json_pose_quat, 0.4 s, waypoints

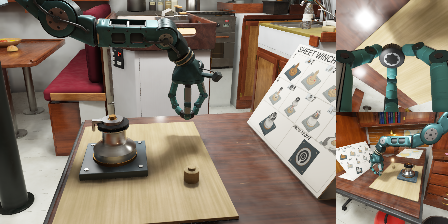R 639 99 86, 0 0 -100, -86 -50 0, 36, tips 0 -26 153, 24 14 152, -22 13 153. Base. Camera 630 -761 417, -5 93 -36, 100 6 -1
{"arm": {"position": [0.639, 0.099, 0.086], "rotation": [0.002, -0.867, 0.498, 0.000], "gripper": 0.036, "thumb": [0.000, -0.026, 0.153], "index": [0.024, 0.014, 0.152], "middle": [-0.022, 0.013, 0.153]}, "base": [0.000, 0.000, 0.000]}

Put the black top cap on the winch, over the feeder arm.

{"arm": {"position": [0.636, 0.097, 0.165], "rotation": [0.001, -0.869, 0.494, 0.000], "gripper": 0.021, "thumb": [0.000, -0.015, 0.149], "index": [0.013, 0.008, 0.147], "middle": [-0.010, 0.004, 0.148]}}
